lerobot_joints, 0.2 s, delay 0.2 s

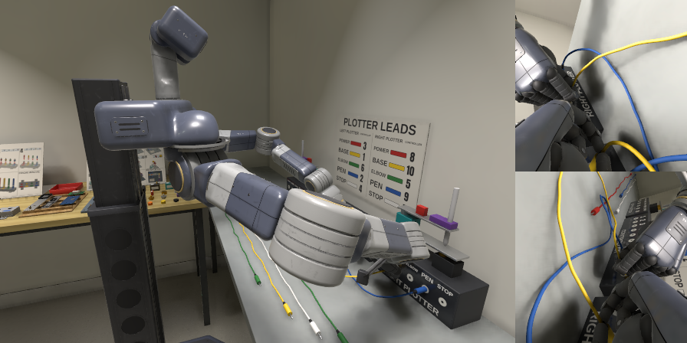R joints 66 86 -113 82 -38 36 60, 544 -271 41, 56 4 -83, -1 100 4, 0, tips 18 38 104, 19 52 107, 6 44 63, -10 43 57, -22 42 51. L joints 0 85 -107 71 68 -35 -18, 544 -145 42, 53 9 -84, 2 99 12, 0, tips 20 -36 105, 20 -53 107, 7 -45 63, -10 -42 56, -22 -42 51. Torso joints 527. Base. Camera 39 -736 486, 29 92 -27, 95 -30 -1
{"right_j1.pos": 65.7, "right_j2.pos": 86.0, "right_j3.pos": -112.8, "right_j4.pos": 81.8, "right_j5.pos": -37.7, "right_j6.pos": 36.4, "right_j7.pos": 59.7, "right_grip.pos": 0, "right_thumb_x.pos": 18.4, "right_thumb_y.pos": 38.2, "right_thumb_z.pos": 104.2, "right_index_x.pos": 19.4, "right_index_y.pos": 52.3, "right_index_z.pos": 106.6, "right_middle_x.pos": 6.1, "right_middle_y.pos": 44.5, "right_middle_z.pos": 63.0, "right_ring_x.pos": -10.3, "right_ring_y.pos": 42.5, "right_ring_z.pos": 56.5, "right_little_x.pos": -22.0, "right_little_y.pos": 41.5, "right_little_z.pos": 51.4, "left_j1.pos": -0.4, "left_j2.pos": 85.2, "left_j3.pos": -106.9, "left_j4.pos": 70.6, "left_j5.pos": 67.9, "left_j6.pos": -34.5, "left_j7.pos": -17.6, "left_grip.pos": 0, "left_thumb_x.pos": 19.5, "left_thumb_y.pos": -36.4, "left_thumb_z.pos": 105.4, "left_index_x.pos": 19.5, "left_index_y.pos": -52.9, "left_index_z.pos": 107.1, "left_middle_x.pos": 6.6, "left_middle_y.pos": -44.7, "left_middle_z.pos": 63.2, "left_ring_x.pos": -9.6, "left_ring_y.pos": -41.8, "left_ring_z.pos": 56.5, "left_little_x.pos": -21.8, "left_little_y.pos": -41.6, "left_little_z.pos": 51.1, "t1.pos": 526.7, "forward.pos": 0.0, "left.pos": 0.0, "turn_left.pos": 0.0}

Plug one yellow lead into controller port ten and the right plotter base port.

{"right_j1.pos": 68.3, "right_j2.pos": 88.9, "right_j3.pos": -112.6, "right_j4.pos": 86.3, "right_j5.pos": -37.4, "right_j6.pos": 35.7, "right_j7.pos": 61.2, "right_grip.pos": 12, "right_thumb_x.pos": 17.4, "right_thumb_y.pos": 26.5, "right_thumb_z.pos": 108.1, "right_index_x.pos": 17.3, "right_index_y.pos": 66.6, "right_index_z.pos": 107.6, "right_middle_x.pos": 6.1, "right_middle_y.pos": 42.1, "right_middle_z.pos": 71.9, "right_ring_x.pos": -10.3, "right_ring_y.pos": 40.8, "right_ring_z.pos": 63.7, "right_little_x.pos": -21.4, "right_little_y.pos": 39.4, "right_little_z.pos": 57.3, "left_j1.pos": 0.2, "left_j2.pos": 87.1, "left_j3.pos": -106.0, "left_j4.pos": 74.2, "left_j5.pos": 66.4, "left_j6.pos": -36.6, "left_j7.pos": -14.2, "left_grip.pos": 13, "left_thumb_x.pos": 17.0, "left_thumb_y.pos": -26.9, "left_thumb_z.pos": 108.3, "left_index_x.pos": 17.4, "left_index_y.pos": -65.9, "left_index_z.pos": 108.1, "left_middle_x.pos": 5.7, "left_middle_y.pos": -43.8, "left_middle_z.pos": 74.1, "left_ring_x.pos": -9.7, "left_ring_y.pos": -40.6, "left_ring_z.pos": 64.4, "left_little_x.pos": -21.3, "left_little_y.pos": -39.5, "left_little_z.pos": 56.6, "t1.pos": 527.0, "forward.pos": 0.9, "left.pos": 0.0, "turn_left.pos": 0.1}
